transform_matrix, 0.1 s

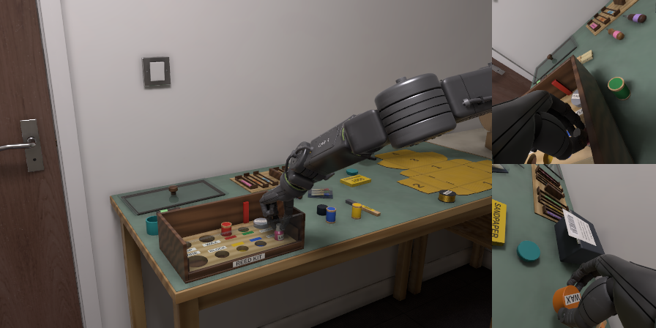R 647 -246 62, 7 -12 -99, 87 50 0, 30, tips 13 19 104, 20 61 105, 5 62 105, -9 36 47, -18 35 43. L 476 430 51, -4 3 -100, -100 -2 3, 6, tips 13 -29 104, 20 -48 105, 6 -47 105, -8 -35 47, -18 -35 42. Base. Camera -135 1124 500, 69 -66 -31, -69 -72 0
right matrix: -0.496 0.865 0.069 0.647 0.857 0.501 -0.123 -0.246 -0.141 -0.002 -0.990 0.062; gripper: 0.030; thumb: 0.013 0.019 0.104; index: 0.020 0.061 0.105; middle: 0.005 0.062 0.105; ring: -0.009 0.036 0.047; little: -0.018 0.035 0.043
left matrix: 0.022 -0.999 -0.036 0.476 -0.999 -0.023 0.029 0.430 -0.030 0.035 -0.999 0.051; gripper: 0.006; thumb: 0.013 -0.029 0.104; index: 0.020 -0.048 0.105; middle: 0.006 -0.047 0.105; ring: -0.008 -0.035 0.047; little: -0.018 -0.035 0.042
base: 0.000 0.000 0.000

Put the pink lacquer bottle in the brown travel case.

right gripper: 0.014; thumb: 0.013 0.029 0.102; index: 0.019 0.057 0.104; middle: 0.005 0.055 0.103; ring: -0.009 0.035 0.047
left matrix: 0.022 -0.999 -0.032 0.476 -0.999 -0.023 0.035 0.430 -0.036 0.031 -0.999 0.046; gripper: 0.000; thumb: 0.015 -0.042 0.100; index: 0.018 -0.040 0.102; middle: 0.004 -0.040 0.101
